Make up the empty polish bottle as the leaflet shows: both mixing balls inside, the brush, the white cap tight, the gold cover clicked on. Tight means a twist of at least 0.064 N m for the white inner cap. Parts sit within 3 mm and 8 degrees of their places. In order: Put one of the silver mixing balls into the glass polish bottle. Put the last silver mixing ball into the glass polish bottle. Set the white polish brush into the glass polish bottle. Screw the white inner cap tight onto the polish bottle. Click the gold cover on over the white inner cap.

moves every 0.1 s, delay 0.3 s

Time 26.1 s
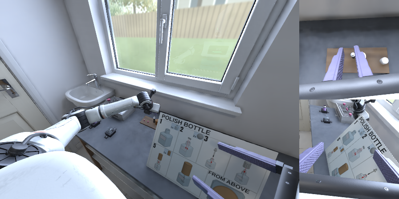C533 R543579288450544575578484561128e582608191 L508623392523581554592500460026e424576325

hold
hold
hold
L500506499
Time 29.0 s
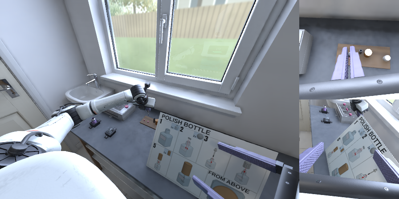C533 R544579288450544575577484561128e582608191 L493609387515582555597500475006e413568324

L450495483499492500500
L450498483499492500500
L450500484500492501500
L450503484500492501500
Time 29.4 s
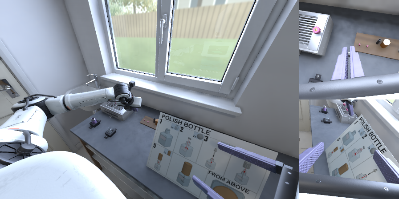C533 R544579288450544575577484561128e582608191 L471606380508582556599500487006e395550316

L450507485500492500500
L450511486500491500500
L452515487500490500500
L460521489501488500500
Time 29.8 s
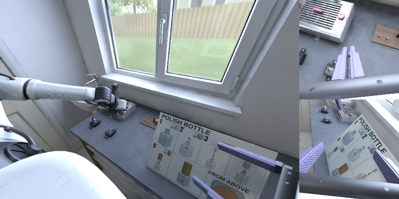C533 R544579288450544575578484561128e582608191 L449607373501582557600500499006e387521303

L469526492502488501500
L483528496501492501500
L495527499
L500523500
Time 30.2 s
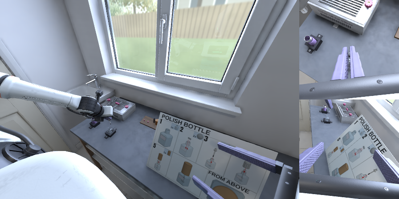C533 R544579288450544575578484561128e582608191 L431616368491581558599500515006e386515299

L500518500
L500514500
L500510500500500500520
L500506499
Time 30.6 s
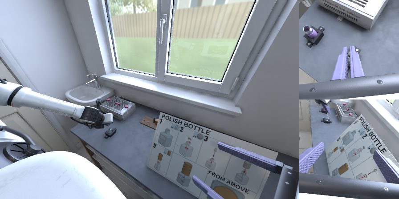C533 R544579288450544575578484561128e582608191 L430626367490581558598500518006e386523303

hold
L500500500
hold
hold
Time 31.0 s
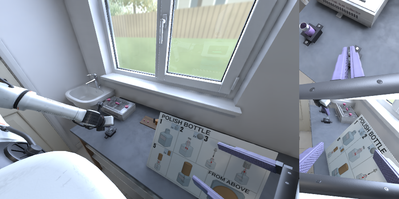C533 R544579288450544575578484561128e582608191 L430629367490581558598500518016e386525304

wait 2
L503491500500501498500
L509483501499501496514
L526482502498502492500
L544485505497503489500
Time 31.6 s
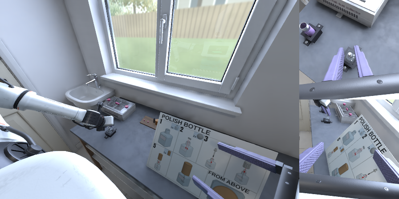C533 R544579288450544575578484561128e582608191 L430629367490581558598500518026e386523303

L553490507497504490500
L554494508497505492500
L555497509496506493500
L554499510496506494500
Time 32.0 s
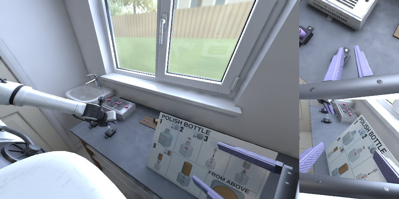C533 R544579288450544575578484561128e582608191 L444621369502583555598488515038e386526304

L554501510495508496500
L554502510494509499500
L553504509493511501500
L552505507493512502500
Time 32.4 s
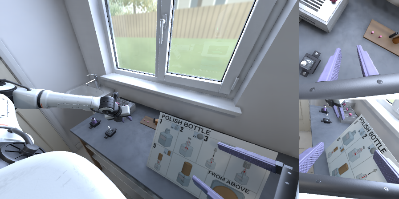C533 R544579288450544575578484561128e582608191 L468621373515586549598479507040e392545313

L552505505493513504500
L551506502492515506500
L548507500492515507500
L544508498493514507500
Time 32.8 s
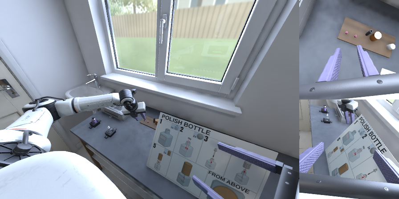C533 R544579288450544575578484561128e582608191 L491622377520591536598481493040e411565324

L541509497493514507500
L538509496493515508500
L533510496494515508500
L528511496494514508500
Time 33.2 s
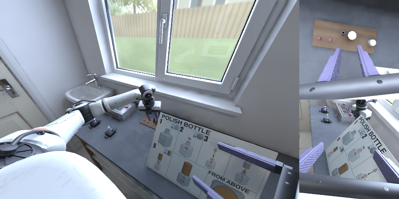C533 R544579288450544575578484561128e582608191 L511626376516597520596489472040e436571331

L521513496494513508500
L514512497494512507500
L507509498496508505500
L503506499498505503500
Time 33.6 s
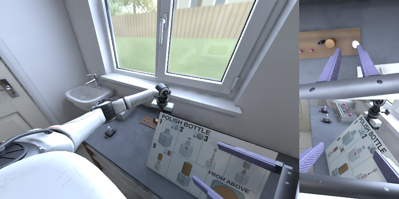C533 R544579288450544575578484561128e582608191 L525630375507600506588497453040e458569333

L501503500
L501501500500501500500
hold
L500500500
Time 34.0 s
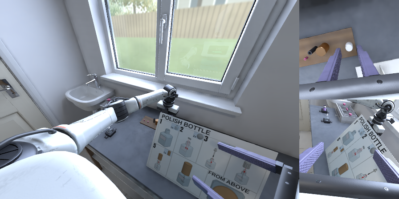C533 R544579288450544575578484561128e582608191 L528634374500600500582500443040e466568332

L500501501
L500508501
L500516501
L499518500
L500515500
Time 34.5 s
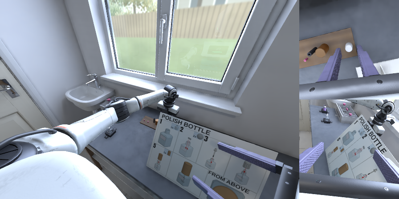C533 R544579288450544575578484561128e582608191 L528635374500600500582500442040e466568332

L500508500
hold
hold
L500500500500500500475
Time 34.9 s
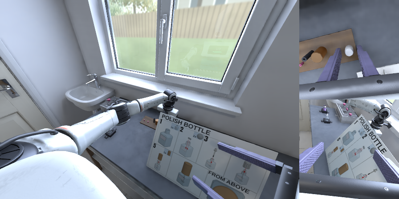C533 R544579288450544575578484561128e582608191 L528642374500600500582500442040e467570331

hold
hold
hold
hold
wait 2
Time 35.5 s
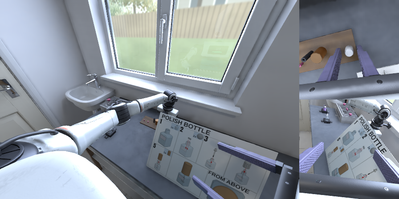C533 R544579288450544575578484561128e582608191 L528642374500600500582500442026e467570331

hold
L499495500500497500500
L497488500500494500500
L491483501500489500500
L484481500500485501500
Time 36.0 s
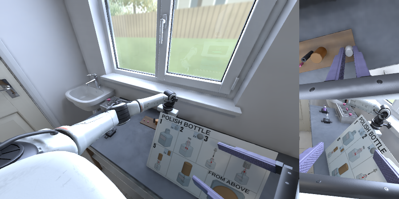C533 R544579288450544575578484561128e582608191 L528641374500600500583500444021e466570331

L476481499500483501500
L470481498500483500500
L464482497499482500500
L460484496499482501500
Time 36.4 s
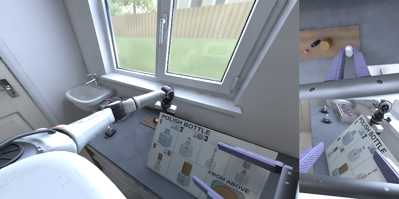C533 R544579288450544575578484561128e582608191 L521633374500600501593501462021e458569333

L456486495499483501500
L453487495499483500500
L451489494499483500500
L450491493499483500500
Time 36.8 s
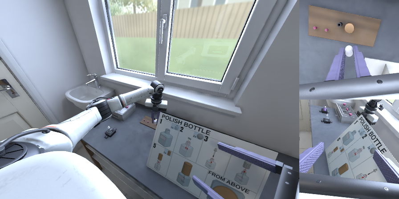C533 R544579288450544575577484561128e582608191 L504625372499600501599501488021e441568333

L450493492499483501500
L450495492499483501500
L450497493499483500500
L449498493499483500500
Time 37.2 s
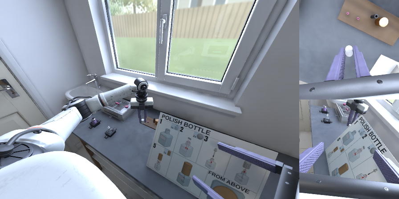C533 R544579288450544575577484561128e582608191 L482621369499600501599500514021e420565329

L449499493500483500500
L450500494500483500500
L453502495499483500500
L457504496499483500500
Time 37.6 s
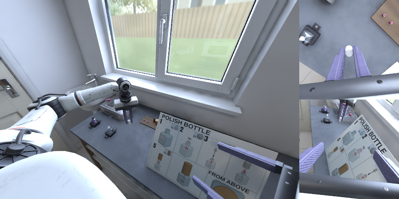C533 R544579288450544575577484561128e582608191 L460620366499600501592500539021e401555320

L463505498500484500500
L471505500500486500500
L481504500500489500500
L489503500500493500500
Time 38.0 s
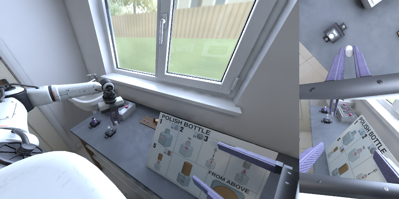C533 R544579288450544575578484561128e582608191 L441622364500600500579500561021e390540311

hold
L499501500500499500500
hold
L500500500
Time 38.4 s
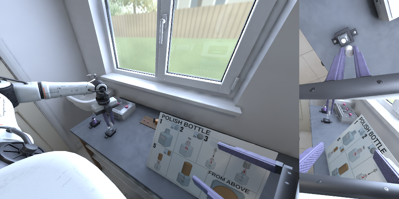C533 R544579288450544575578484561128e582608191 L436623364500600500571500570021e389535309

L499500500
L495500501
L490501502
L488503502
L488506502
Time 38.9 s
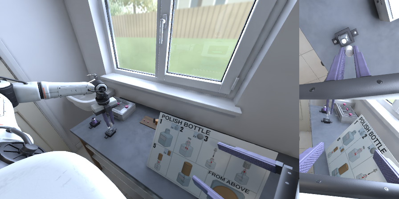C533 R544579288450544575578484561128e582608191 L435623364500600500571500570021e388535309

L493511502
L497515501
L500515500
L500511500
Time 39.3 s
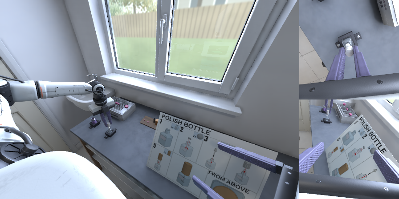C533 R544579288450544575578484561128e582608191 L430625365500600500571500570021e388534308

hold
hold
hold
L500502500500521500500
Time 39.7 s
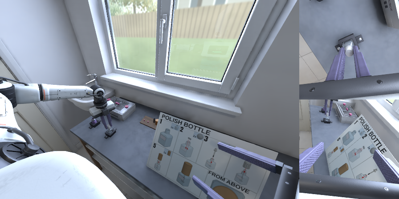C533 R544579288450544575578484561128e582608191 L430630365500600500571500570021e389535309

L500502500500543500500
L500502500500550500500
L500502500500551500500
L500502500500551500500
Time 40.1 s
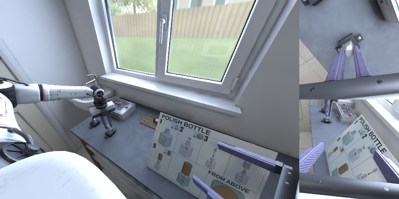C533 R544579288450544575578484561128e582608191 L430630366500600500589500545021e389535309

L500502500500551500500
L500502500500551500500
L500502500500551500500
L500502500500551500500
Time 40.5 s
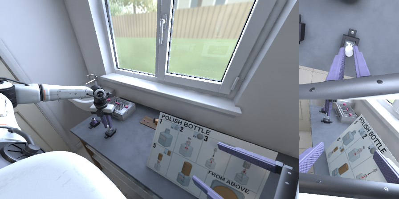C533 R544579288450544575578484561128e582608191 L430631365500600500596500471021e389535309

L500502500500551500500
L500502500500551500500
L500502500500552500500
L500502500500552500500
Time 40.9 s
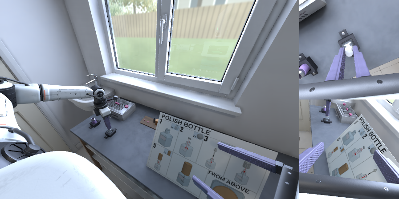C533 R544579288450544575578484561128e582608191 L430631365500600500550500413021e389535309

L500502500500551500500
L500502500500551500500
L500502500500551500500
L500502500500551500500
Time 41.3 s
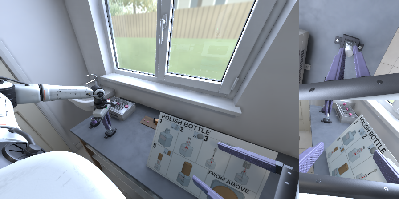C533 R544579288450544575578484561128e582608191 L430631366500600500475500403021e389535309

L500502500500551500500
L500502500500551500500
L500502500500551500500
L500502500500551500500
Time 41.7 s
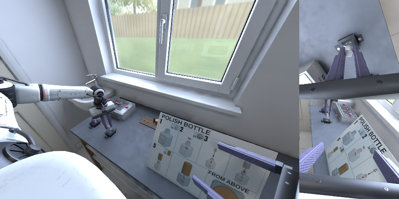C533 R544579288450544575578484561128e582608191 L430631366500600500415500447021e389535310

L500502500500548500500
L500502500500530500500
L500502500500511500500
hold
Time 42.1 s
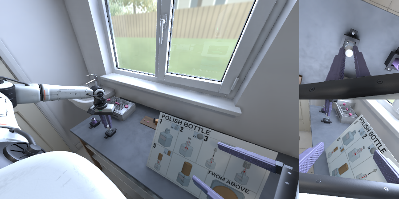C533 R544579288450544575578484561128e582608191 L430631366500600500402500518021e389535310

hold
L500500500
hold
hold
hold
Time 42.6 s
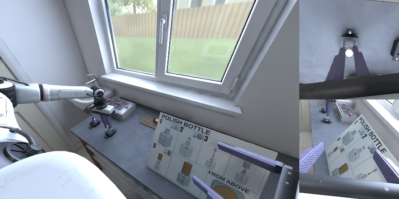C533 R544579288450544575578484561128e582608191 L430631366500600500404500528021e389535310

L500500500500500500510
L500500500500500500509
hold
hold
L500500500500498500500
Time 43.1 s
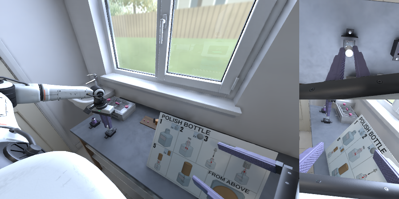C533 R544579288450544575578484561128e582608191 L430631365500600500404500528026e389535309

L500501500500482500500
L500502500500462500500
L500501500500451500500
L500500500500448500500
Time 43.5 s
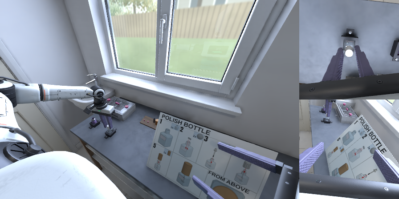C533 R544579288450544575578484561128e582608191 L430631365500600500401500517030e389535309

L500500500500448500500
L500500500500448500500
L500500500500448500500
L500500500500448500500
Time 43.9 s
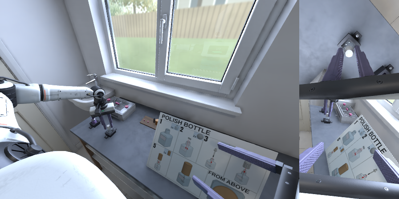C533 R544579288450544575578484561128e582608191 L430631365500600500417500444030e389535310

L500500500500448500500
L500500500500449499500
L500500500500449499500
L500500500500448500500
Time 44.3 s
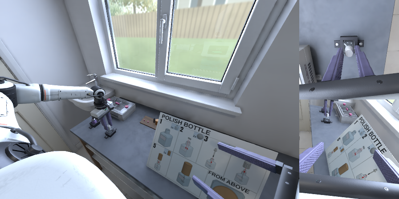C533 R544579288450544575578484561128e582608191 L430631365500600500481500402030e389535310

L500500500500448500500
L500500500500448500500
L500500500500448500500
L500500500500448500500
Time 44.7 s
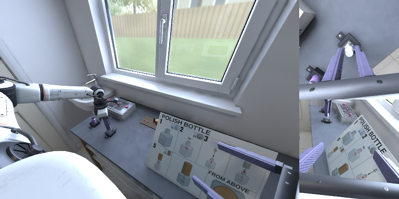C533 R544579288450544575578484561128e582608191 L430631365500600500555500417030e389535310

L500500500500448500500
L500500500500448500500
L500500500500448500500
L500500500500448500500
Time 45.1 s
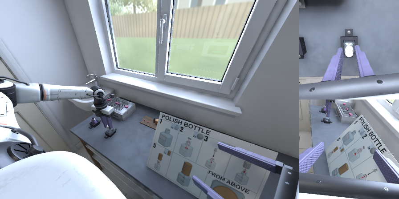C533 R544579288450544575578484561128e582608191 L430631365500600500598500481030e389535310

L500500499500448500500
L500500499500448500500
L500500500500449500500
L500500501500449500500
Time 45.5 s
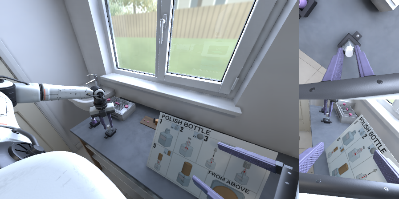C533 R544579288450544575578484561128e582608191 L430631365500600500583500556030e389534310

L500500500499448500500
L500500500499448500500
L500500500500448500500
L500500500500449500500
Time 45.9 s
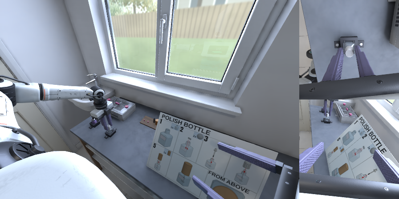C533 R544579288450544575578484561128e582608191 L430631365500600500519500598030e389534310

L500500500500466500500
L500500500500487500500
hold
L500500500500500500484
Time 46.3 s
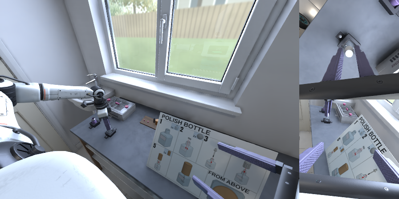C533 R544579288450544575578484561128e582608191 L430631365500600500453500588030e389534310

hold
hold
hold
L500500500500501500500
L500500499500518500500
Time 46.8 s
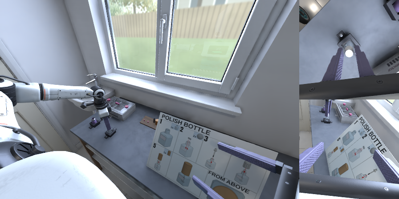C533 R544579288450544575578484561128e582608191 L430631365500600500451500587021e389534310

L500500500500539500500
L499500500500549500500
L499500500500551500500
L499500500500552501500
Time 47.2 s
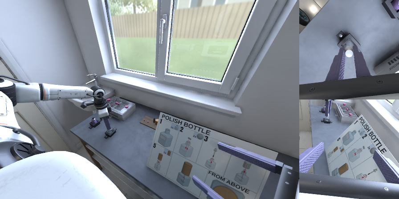C533 R544579288450544575578484561128e582608191 L430631365500600500469500595021e389534310

L500501500500552501500
L500501500500552500500
L499500500500552500500
L499500500500552500500
